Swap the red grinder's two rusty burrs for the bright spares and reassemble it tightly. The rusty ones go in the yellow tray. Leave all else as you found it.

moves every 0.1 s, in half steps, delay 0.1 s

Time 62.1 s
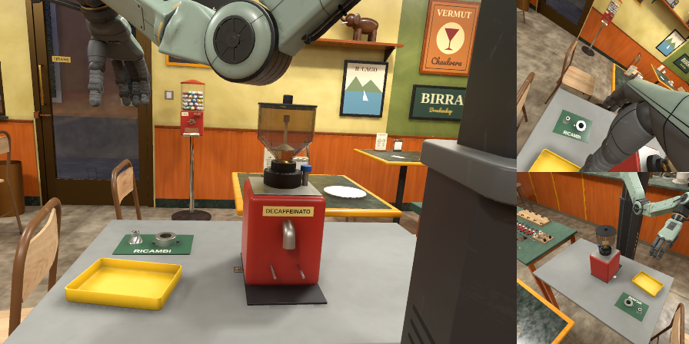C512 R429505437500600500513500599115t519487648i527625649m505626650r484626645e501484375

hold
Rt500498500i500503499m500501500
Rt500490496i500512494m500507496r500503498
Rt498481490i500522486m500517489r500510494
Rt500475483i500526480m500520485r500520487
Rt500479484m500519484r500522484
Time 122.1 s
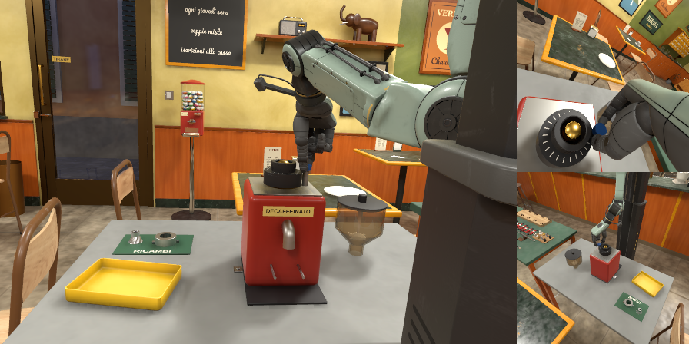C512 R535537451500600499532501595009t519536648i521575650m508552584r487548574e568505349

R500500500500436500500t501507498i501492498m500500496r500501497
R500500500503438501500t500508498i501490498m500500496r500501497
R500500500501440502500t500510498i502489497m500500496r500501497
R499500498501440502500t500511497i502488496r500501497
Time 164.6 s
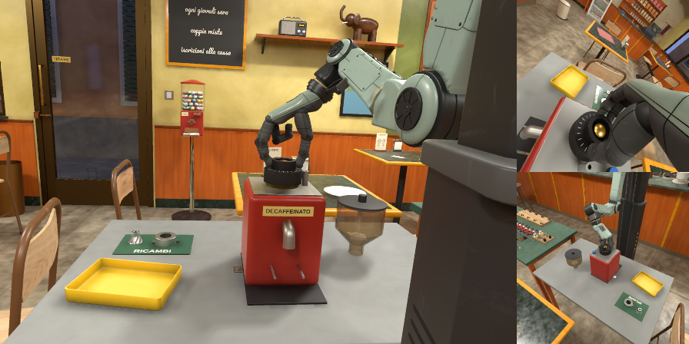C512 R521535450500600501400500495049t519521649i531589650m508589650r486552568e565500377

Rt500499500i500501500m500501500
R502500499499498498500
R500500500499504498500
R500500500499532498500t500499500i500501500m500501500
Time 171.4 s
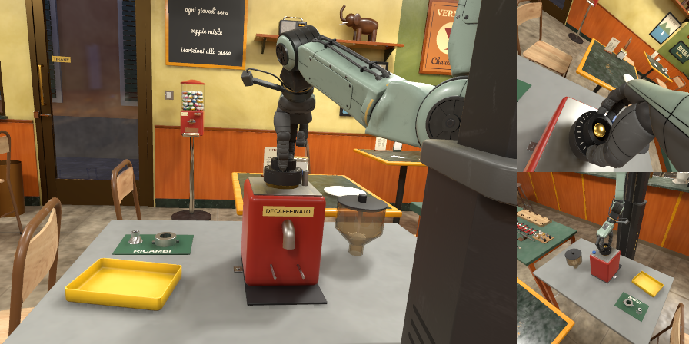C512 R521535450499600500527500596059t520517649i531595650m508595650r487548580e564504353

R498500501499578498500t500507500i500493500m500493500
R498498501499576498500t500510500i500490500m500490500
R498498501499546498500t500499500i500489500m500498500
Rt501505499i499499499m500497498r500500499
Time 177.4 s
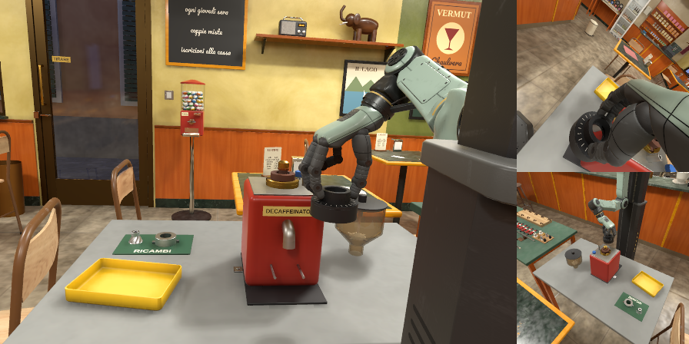C512 R548545411499600500401499489049t520521649i531589650m508590650r486552567e569505336

R573566503499486498500
R556576504499488496500
R537586504499490496500
R520596504501492496500
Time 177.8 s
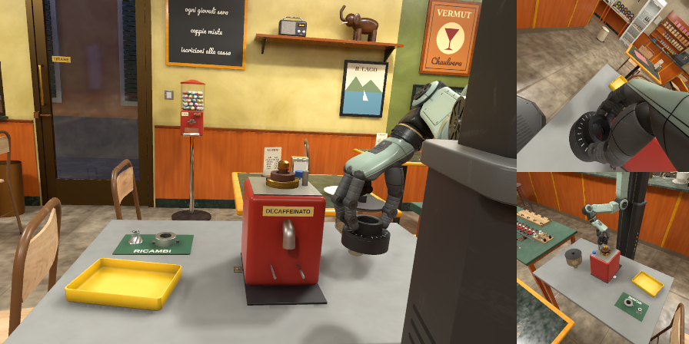C512 R562559411498600500402498481049t520521649i531589650m508590650r486552567e569505339

R510602503501492497500
R502600499501492497500
R500588500
R500570500502498499500t501521496i499490498m499489497
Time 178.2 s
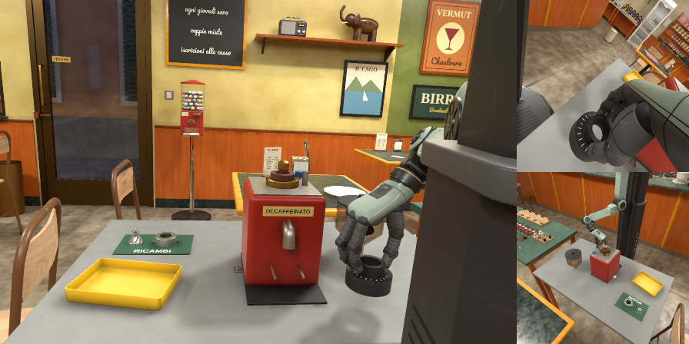C512 R564583411500600500403500474049t520521649i531589650m508590650r486552567e570505345

R500548500t500507499i500497499m500496499
R500526500t500499500i500501500m500501500
R501510502
R500502500500500500500i500501500m500501500
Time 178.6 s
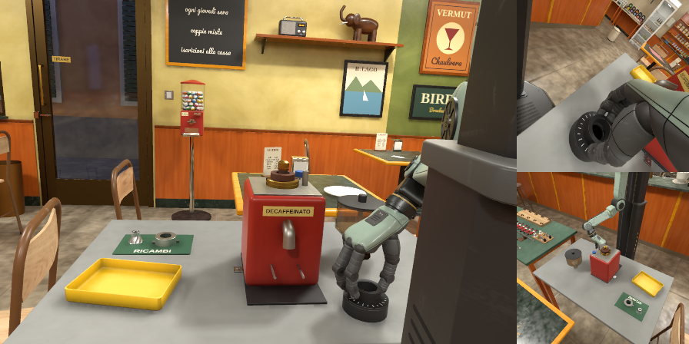C512 R564593411500600500403500474052t519519649i531590650m508591650r486552567e571505347

Rt500499500i500501500m500501500
Rt500498500i500503500m500503500
Rt500496500i499505500m500505500r500499504
Rt500497500r500499506
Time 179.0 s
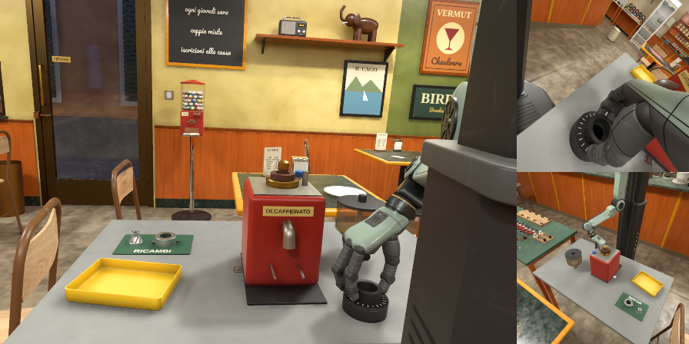C512 R564593411500600500403500474056t519518649i531593650m508593650r486552567e571505347

Rt500499500i500502500m500502500r500499506
Rt500501500r500499507
R500496500m500499500r500499506
R500476500r500498505
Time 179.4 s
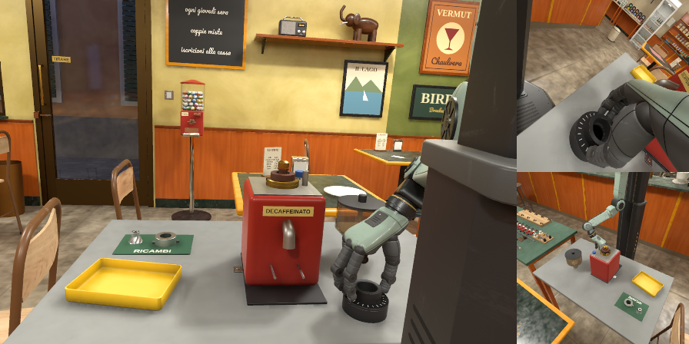C512 R564593411500600500403500474061t519516649i531596650m508596650r487550575e571505347

R500454500500504500500t500502500i500498500m500498500r500499503
R501428504500520500500t500505500i500495500m500495500
R499408509500538500500t500509500i500491500m500492500
R496404527500548500500t500511500i500489500m500489500
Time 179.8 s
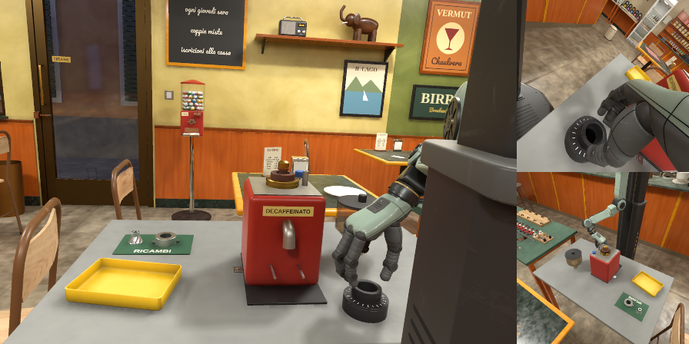C512 R564580412500600500401500484054t519519649i531592650m508592650r487549579e569505340

R494412544498550501500t500511500i500493500m500494500
R493420559498550501500t500503500i500495500m500494500
R491426568500550500500t500503500i500496500m500496500
R490426571500552500500i499498499m500498499
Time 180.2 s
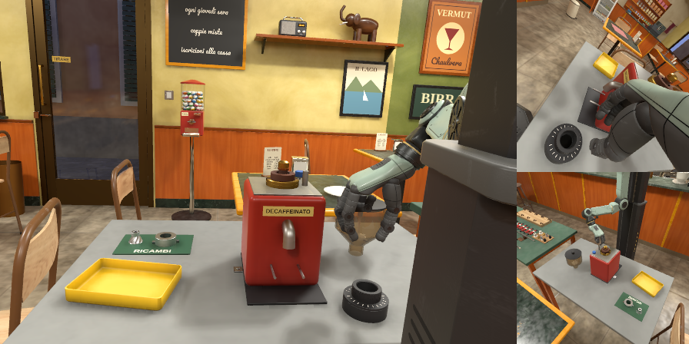C512 R563561422500600500402501521035t520529649i531583650m508583650r487549580e568505339

R488422570501552502500t501510498i499494499m500495498r500500498
R480420566503550501500t500502500i500499500m500499500r500500501
R474420560503550501500t500505499i500498500m500497500r500500499
R465418552500552500500t499497501i500502501m500502501r500500501
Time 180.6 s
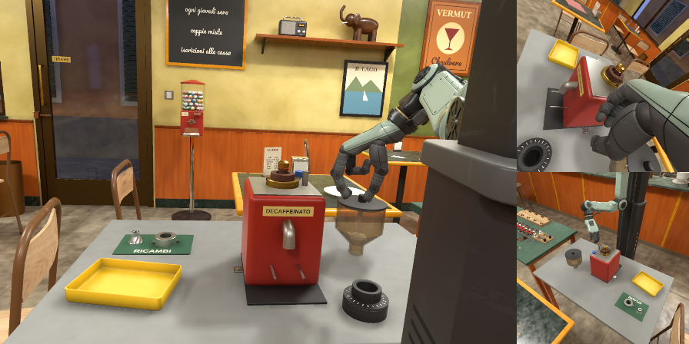C512 R560544437500600500418500557026t520534648i531579650m508580649r487549579e570505343

R456414544500552500500m500501500
R450414538503552501500
R446416533503552501500
R441418524501550502500t500499500
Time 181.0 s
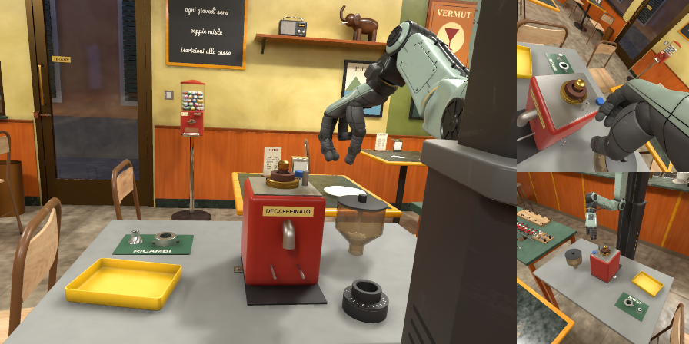C512 R550526447500600500447500585029t519532649i530581650m508580650r487549579e570505347

R436422515501550502500
R433426508500550500500
R433430502500548500500
R436444498500548500500
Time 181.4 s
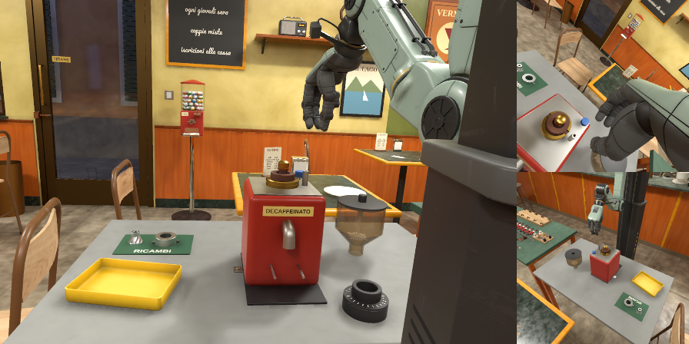C512 R536508450500600500482500598030t519532649i530581650m508581650r487549580e565504358

R441462499498548501500
R451490500498550501500
R462516500500550500500
R477550499500550500500
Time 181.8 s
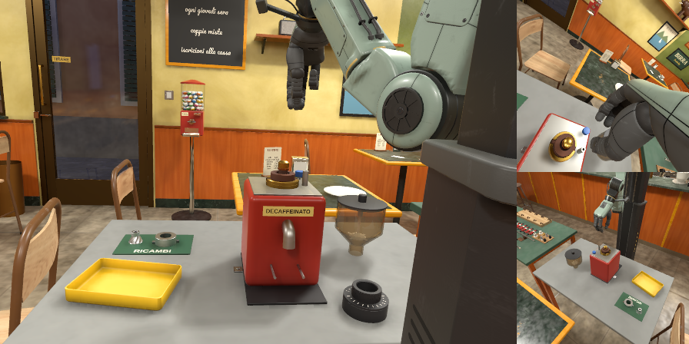C512 R525502450500600500515500599030t519532649i530581650m508581650r487549580e558502365

R489578499500552500500
R497598499500552500500
R500600500500550500500
R501570502500532500500
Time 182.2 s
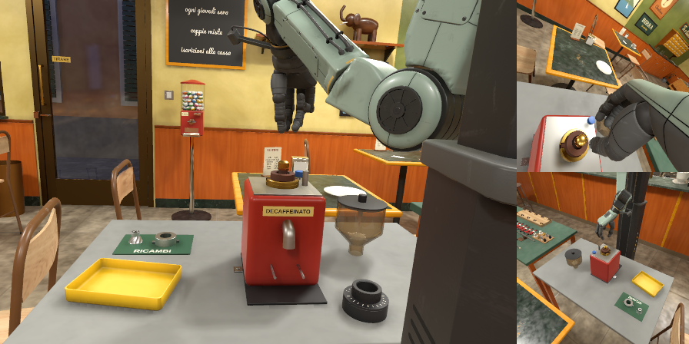C512 R521520449500600500556500583030t519532649i530581650m508581650r487549580e556502362

R500526500
R500502500501502502500
hold
hold
